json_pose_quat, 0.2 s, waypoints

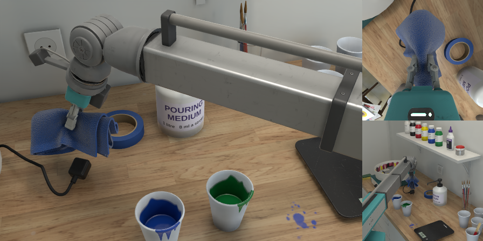R -16 1047 1072, -10 38 -92, 96 27 0, 16. Camera -428 548 1584, 64 41 -65, 53 -85 -1
{"arm": {"position": [-0.016, 1.047, 1.072], "rotation": [0.159, -0.592, -0.780, -0.123], "gripper": 0.016}}

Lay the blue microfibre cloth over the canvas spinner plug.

{"arm": {"position": [-0.016, 1.047, 1.063], "rotation": [0.159, -0.594, -0.779, -0.123], "gripper": 0.008}}
